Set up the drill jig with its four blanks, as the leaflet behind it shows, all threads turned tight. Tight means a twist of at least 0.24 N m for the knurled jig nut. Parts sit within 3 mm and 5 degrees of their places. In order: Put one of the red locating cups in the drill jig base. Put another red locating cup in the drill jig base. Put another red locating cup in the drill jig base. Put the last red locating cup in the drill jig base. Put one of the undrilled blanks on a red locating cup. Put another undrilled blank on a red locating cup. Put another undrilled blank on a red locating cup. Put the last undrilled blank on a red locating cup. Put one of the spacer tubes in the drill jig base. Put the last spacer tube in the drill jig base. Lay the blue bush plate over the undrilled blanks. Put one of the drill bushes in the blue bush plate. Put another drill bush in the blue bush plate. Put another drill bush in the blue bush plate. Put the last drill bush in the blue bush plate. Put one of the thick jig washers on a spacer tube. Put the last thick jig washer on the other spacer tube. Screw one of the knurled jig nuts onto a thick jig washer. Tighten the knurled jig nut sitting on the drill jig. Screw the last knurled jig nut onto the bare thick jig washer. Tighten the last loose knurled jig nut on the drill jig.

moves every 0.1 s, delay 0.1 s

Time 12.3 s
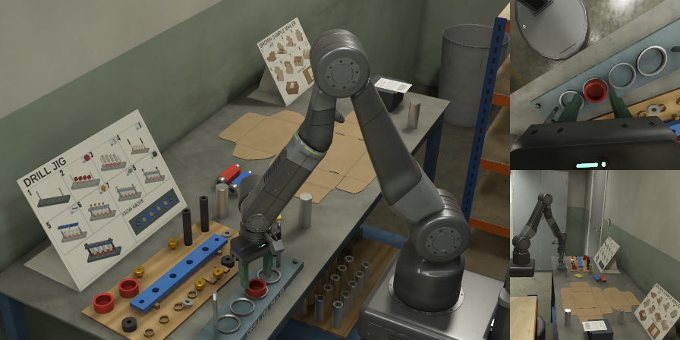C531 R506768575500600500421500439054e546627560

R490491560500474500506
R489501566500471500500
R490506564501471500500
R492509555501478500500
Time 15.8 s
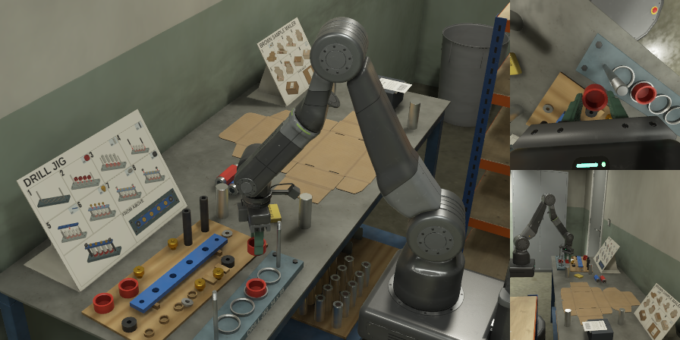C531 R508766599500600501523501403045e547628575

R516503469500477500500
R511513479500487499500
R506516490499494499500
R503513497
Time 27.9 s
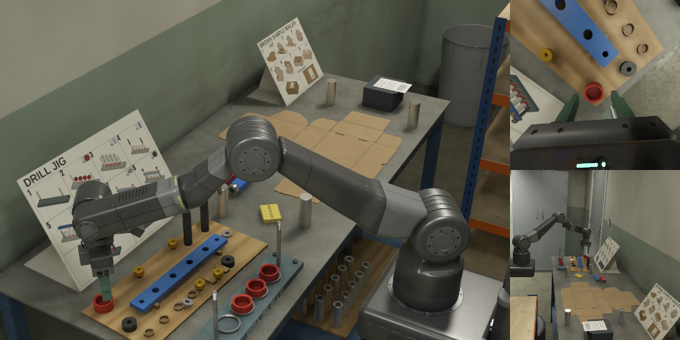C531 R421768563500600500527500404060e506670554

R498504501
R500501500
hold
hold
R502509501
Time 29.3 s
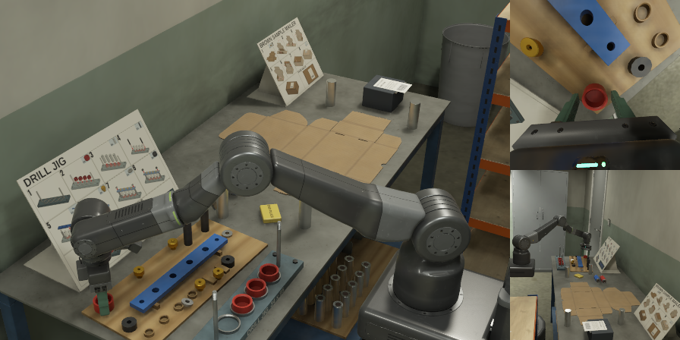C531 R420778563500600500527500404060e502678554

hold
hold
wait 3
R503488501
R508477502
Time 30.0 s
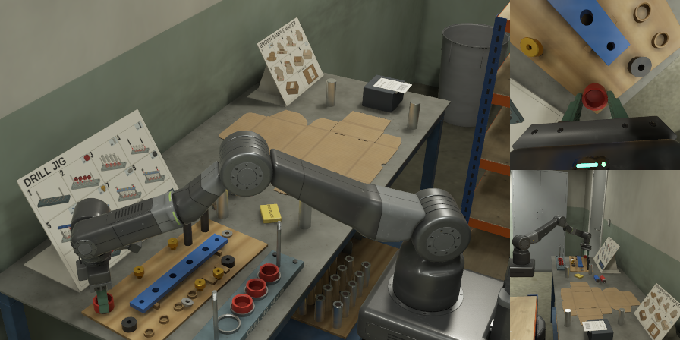C531 R420778563500600500527500404045e502678554

R525470506500499500500
R543472510
R558479509500498500500
R566488505
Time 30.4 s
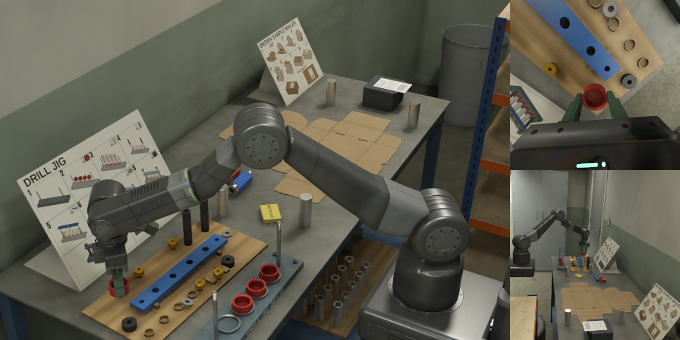C531 R432767566500600500528500404045e510663555

R569493498500498499500
R569494492500497499500
R567494483500497499500
R565494475500497499500
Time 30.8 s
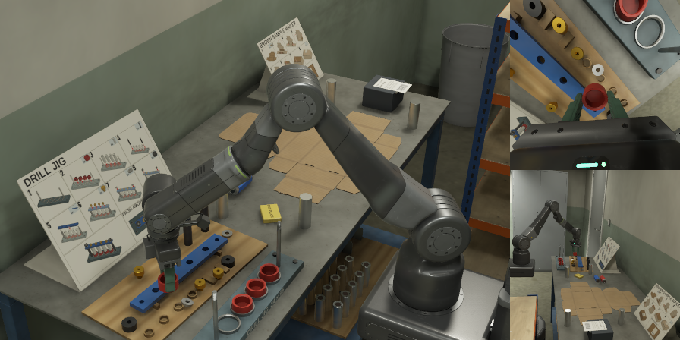C531 R461764565500600500532500405045e526643555

R561496468
R555499465500498500500
R544508468
R531516475
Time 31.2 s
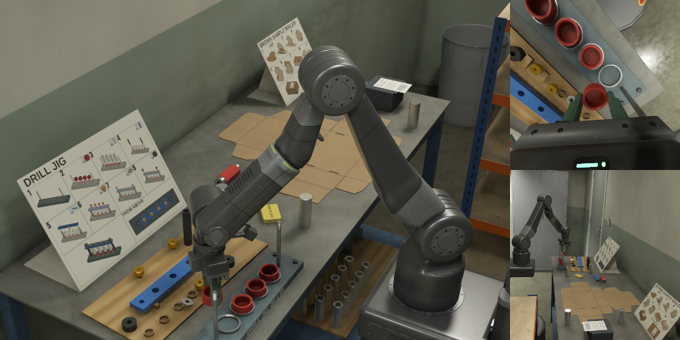C531 R485763551499600501535501406045e541632548

R517519486500499499500
R506516495
R501509500
hold
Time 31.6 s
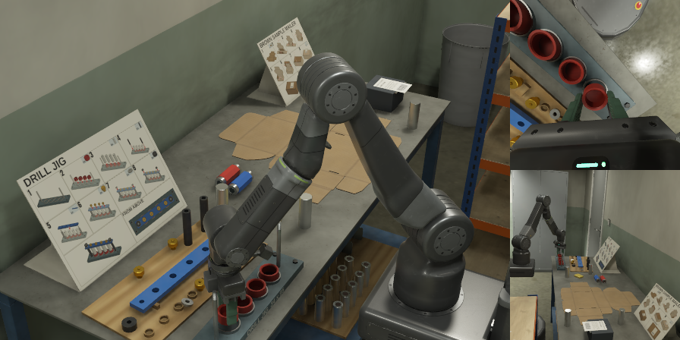C531 R491771546501600501536501407045e540633543

hold
R501499500
R501500500
R501503500
R501506501
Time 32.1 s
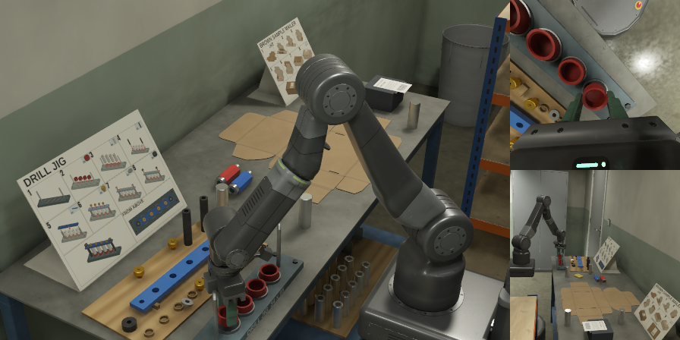C531 R491771546500600501536500407045e540634543

R501507501
R501506501
R501505500499500501500
R501504500
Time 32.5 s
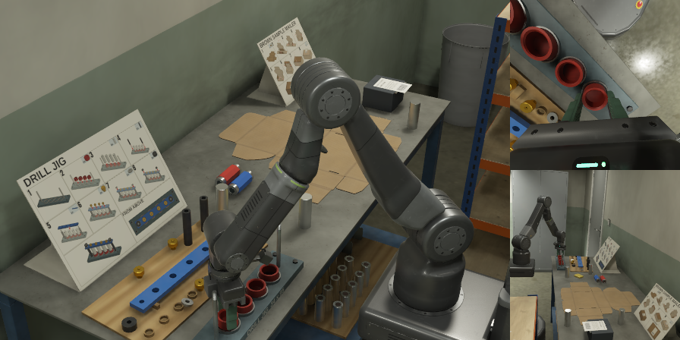C531 R491774546500600501536500407045e537635542

R501503501
hold
hold
R501500500500500500510
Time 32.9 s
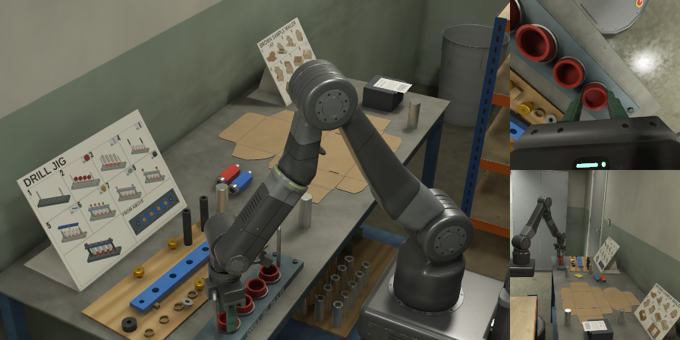C531 R491775546500600500536500407045e537636542

R501500500500500500509
hold
hold
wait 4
R501492501
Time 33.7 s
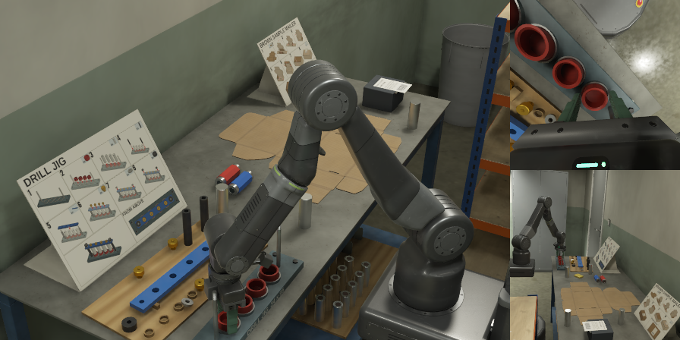C531 R491775546500600500536500407054e536636542

R502485502
R502485506
R502489512
R503490525
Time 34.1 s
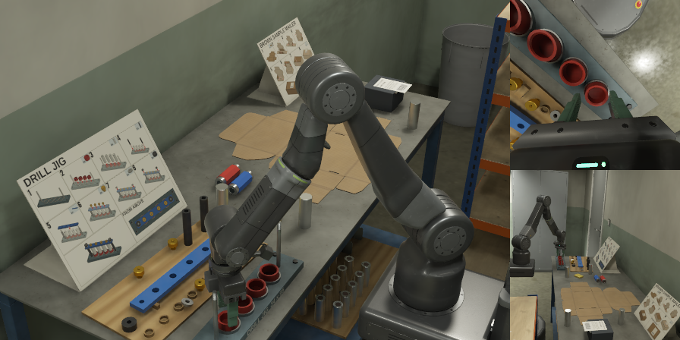C531 R491771547500600500536500407054e540633544

R506489540500501500494
R509489553
R511488559500502500500
R515488562
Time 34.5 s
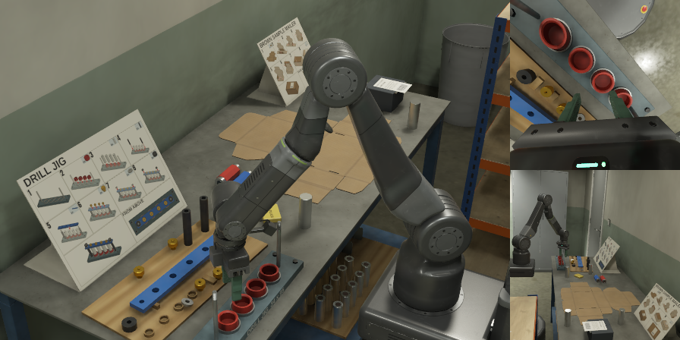C531 R494766565500600499535499406054e542630553

R518487562501501500500
R521487561501502500500
R524487560
R527488559501502500500
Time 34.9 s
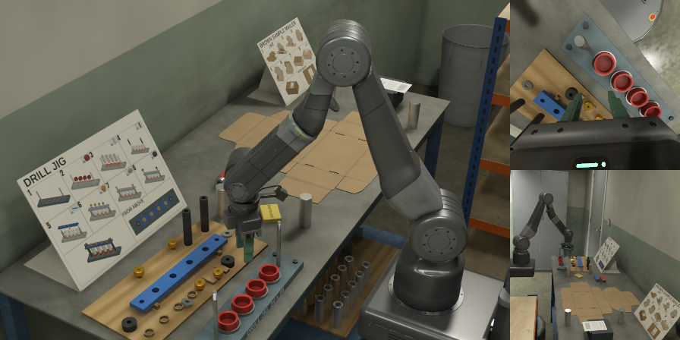C531 R501761592500600499532499405048e548627567

R530488557
R533488555501502500500
R536488554
R538489553501501499500
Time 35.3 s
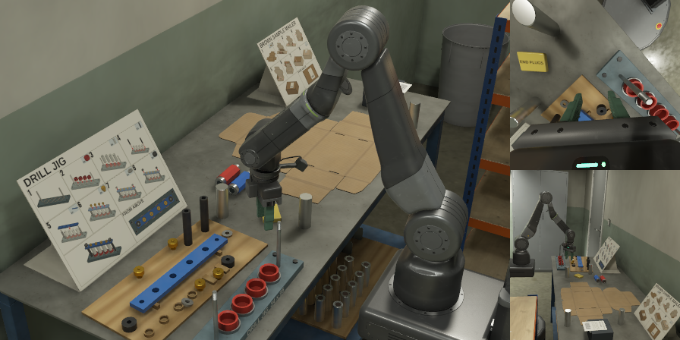C531 R513756616499600499530500405048e556624579

R539490550501501499500
R540491545501502500500
R538492540
R532495532
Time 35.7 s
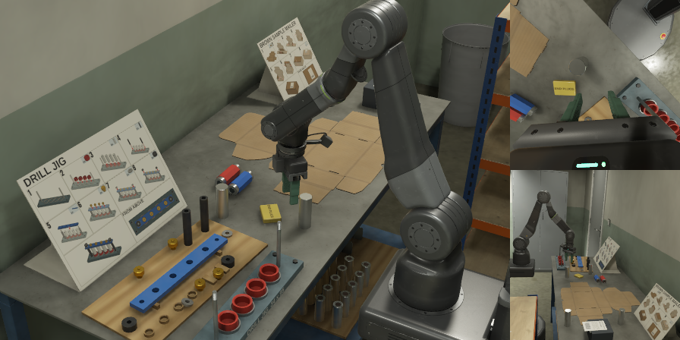C531 R530752636499600500528500404048e564622588

R524499523
R514504513500500499500
R507507506
hold
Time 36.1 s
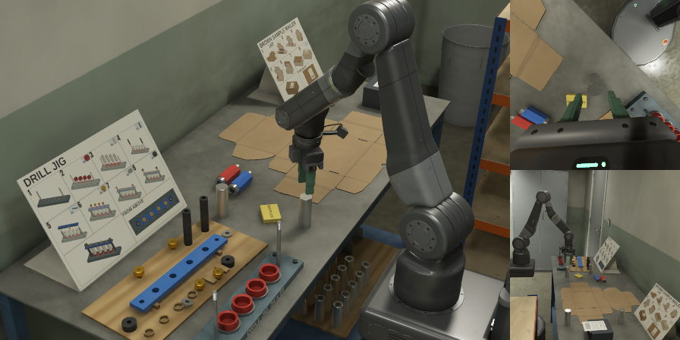C531 R538753645500600499528500404048e568623594

R501501499
hold
hold
hold
hold
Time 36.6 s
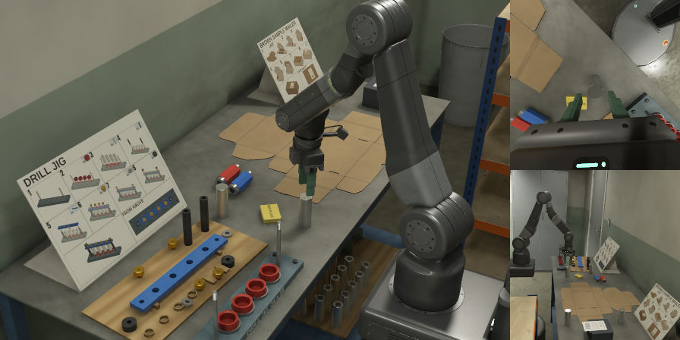C531 R539754646500600500528500404048e567623595

R500500499
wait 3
R500507499
R500516499
R500524499
R500526499
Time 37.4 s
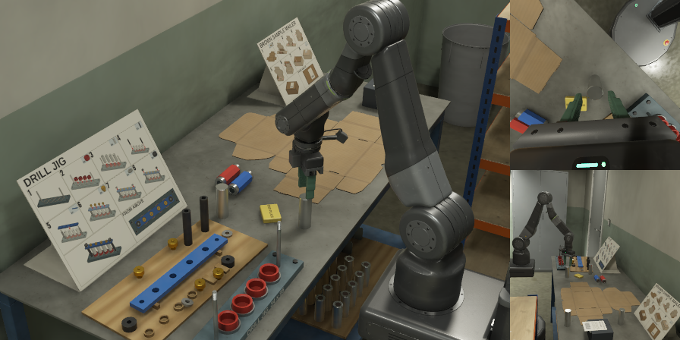C531 R538757645500600500528500404048e565625597

R501521499
R501514499
R501506499
hold
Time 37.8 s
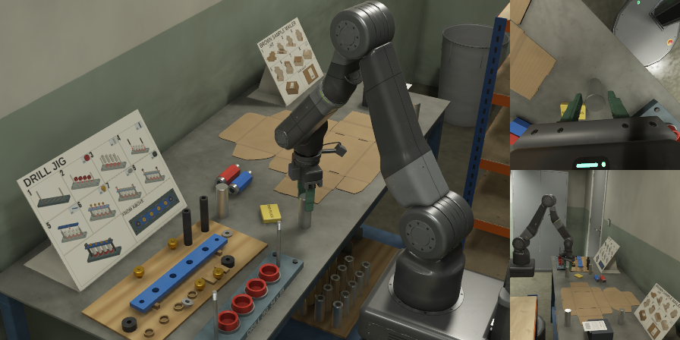C531 R538766645500600500528500404048e560629602

hold
R501499499500500500472
hold
hold
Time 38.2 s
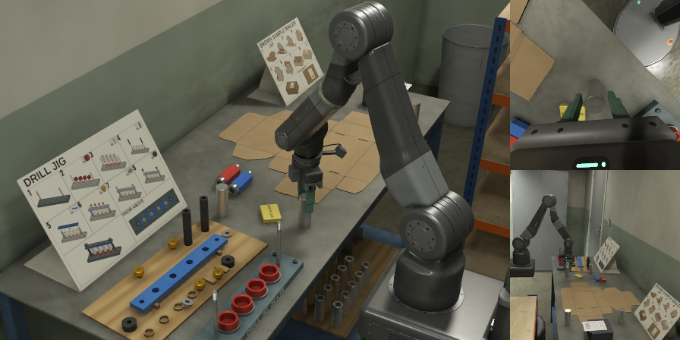C531 R538767645500600500528500404048e560629602

hold
hold
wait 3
R500490499
R500481499
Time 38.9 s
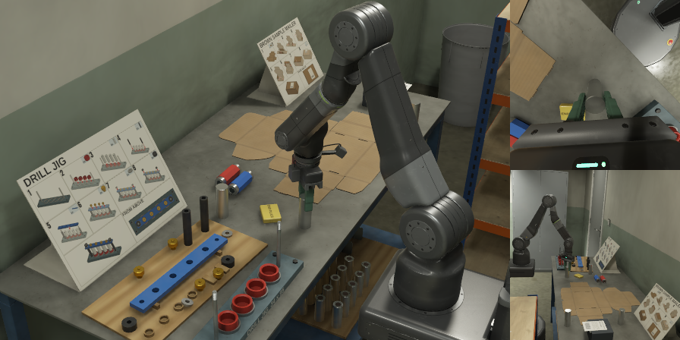C531 R539766645500600499528499404034e560629602

R501477499
R500479499
R494485494
R487490487
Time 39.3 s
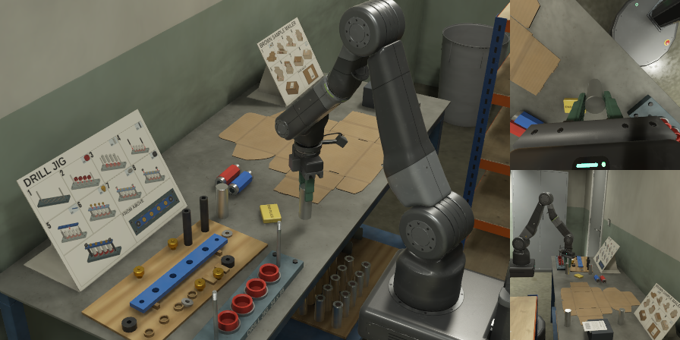C531 R538758645500600500528500404034e564625597

R477493476
R468493467
R462494458
R460494452
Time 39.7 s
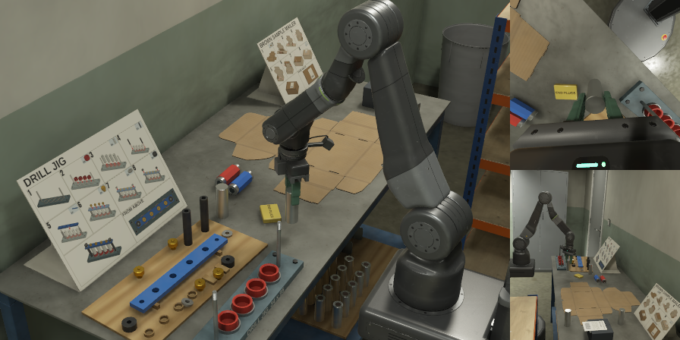C531 R527755634500600500528500404034e563624591

R462494448
R464494447
R466494445
R468494444
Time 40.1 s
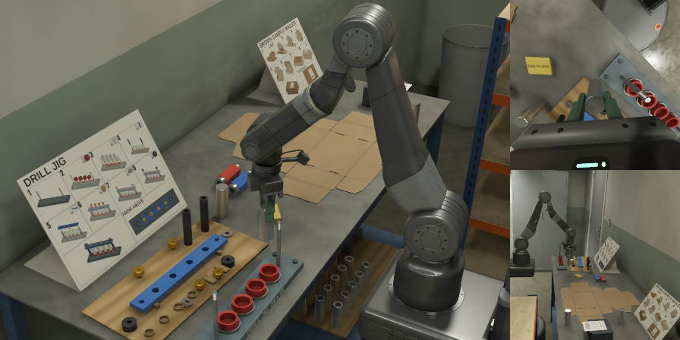C531 R511753612500600500528500404034e558623579

R472494442
R475494441
R478495440
R481495439
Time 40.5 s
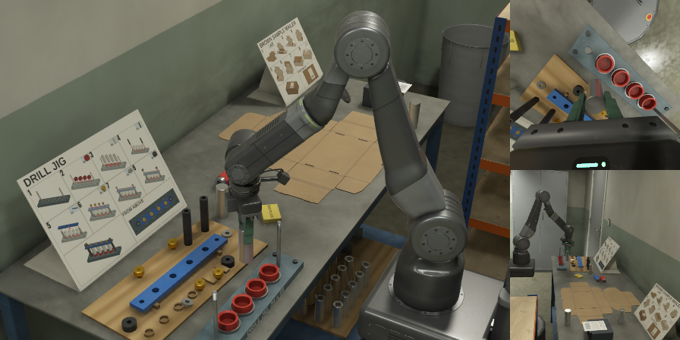C531 R499751587500600500528500404034e556622567

R484495438
R487496438
R491498443
R493499450
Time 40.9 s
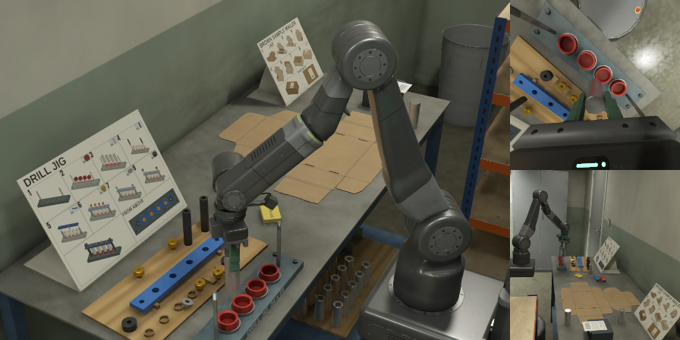C531 R493750561500600500528500404034e555623556

R496501461
R498503473
R500506486
R500508495
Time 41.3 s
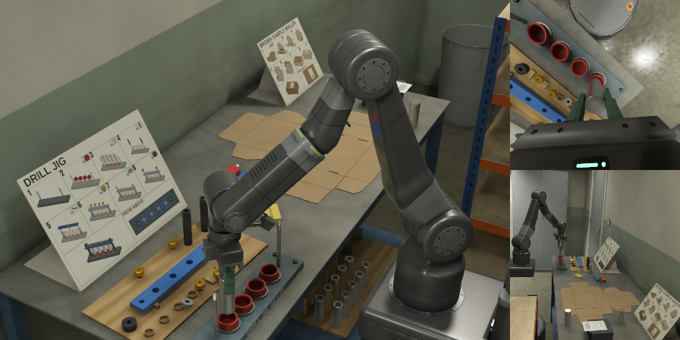C531 R491751546500600500528500404034e554624548

R501506500
hold
hold
hold
hold
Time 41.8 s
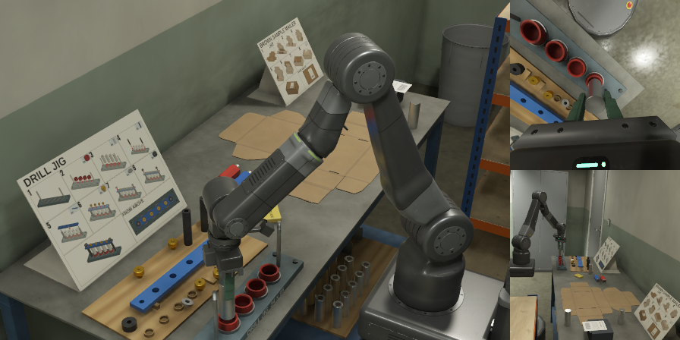C531 R491754546500600500528500404034e552625547

hold
R502498502
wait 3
R501503500
R501508500
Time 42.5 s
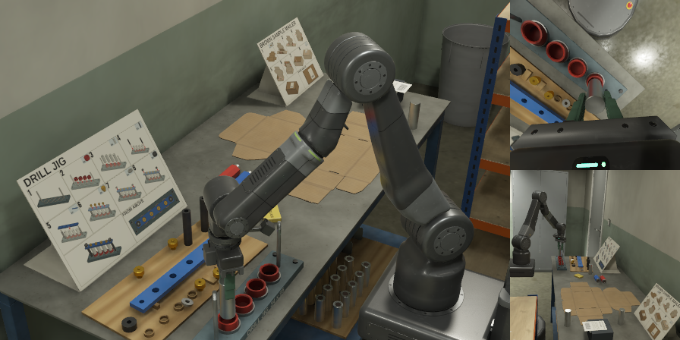C531 R491753546500600500528500404034e552625547

R501511500
R501511500
R501510501
R501509501
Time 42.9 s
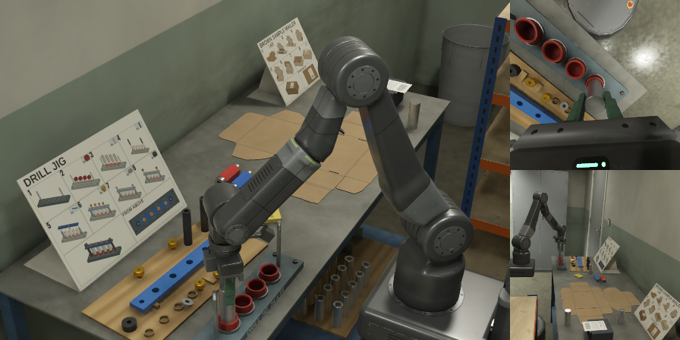C531 R491758546500600500528500404034e549627546

R501505501
R501501500
hold
hold
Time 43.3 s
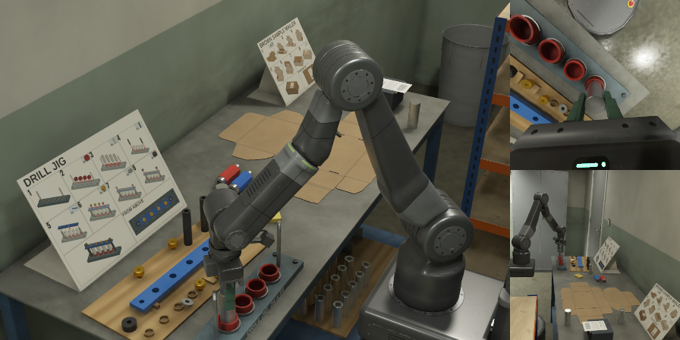C531 R491761546500600500528500404034e547628546

R501500500500500501510
R501500500500500501509
hold
hold
hold
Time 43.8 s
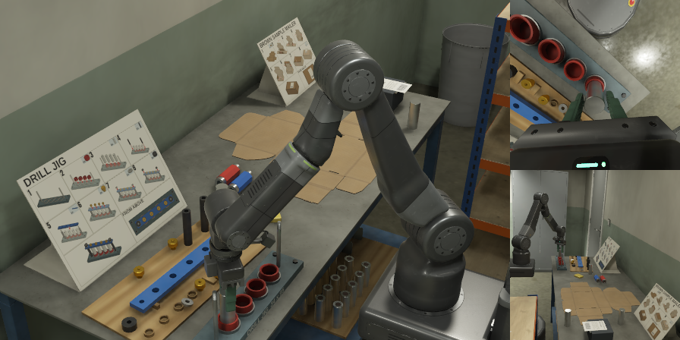C531 R491761546499600500528500404044e547628545

hold
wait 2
R501490501
R501480501
R501476503
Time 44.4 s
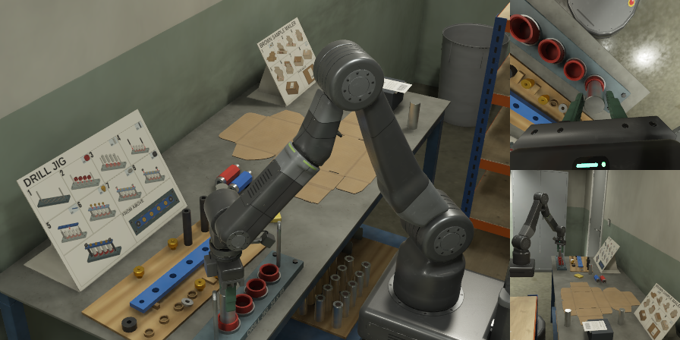C531 R491760546499600500528500404043e548627546

R501477506
R500482520
R499487536500500500506
R498492551
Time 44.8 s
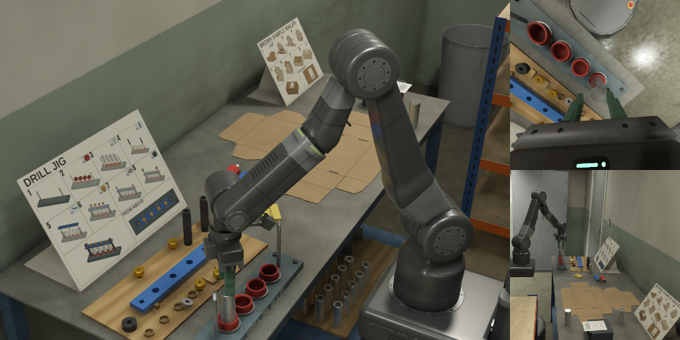C531 R491750549499600500528500404043e555624549

R497495560
R496498564
R496499565
R497500565
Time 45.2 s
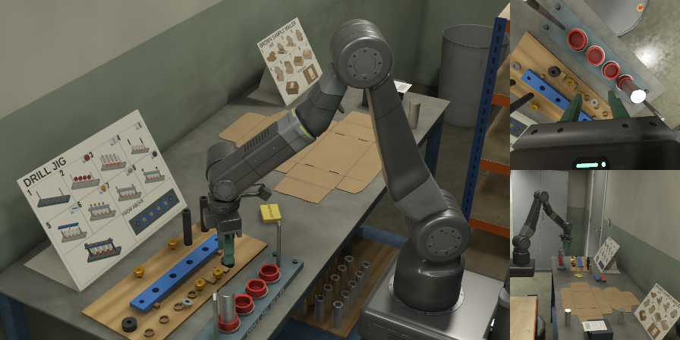C531 R489748573499600499528499404049e553623560

R497501565
R497501564
R497501564
R497501565501500499500
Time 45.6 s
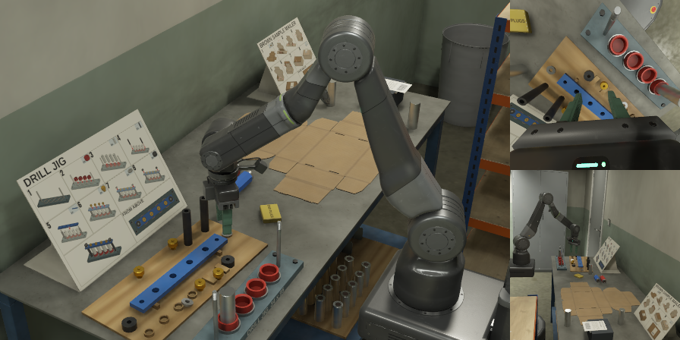C531 R487748601499600499528499404049e549626572

R497501565
R497501564
R497501563
R497502560
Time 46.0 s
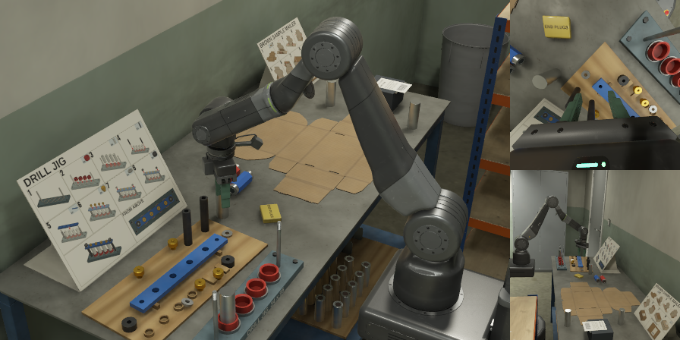C531 R485749628500600499528499404049e544632586

R497504554
R498505543
R499505533
R499507519
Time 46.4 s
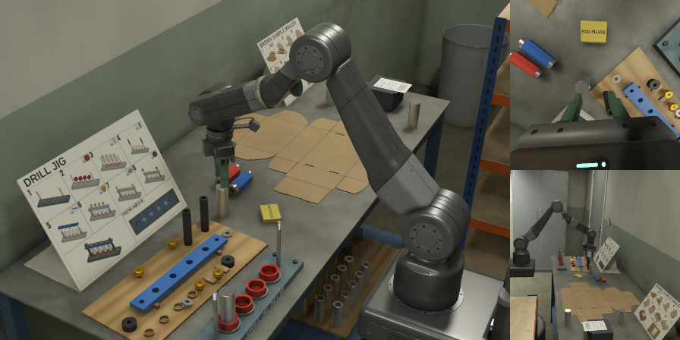C531 R484751652500600499528499404049e539640599

R500508508
R500505501
hold
hold
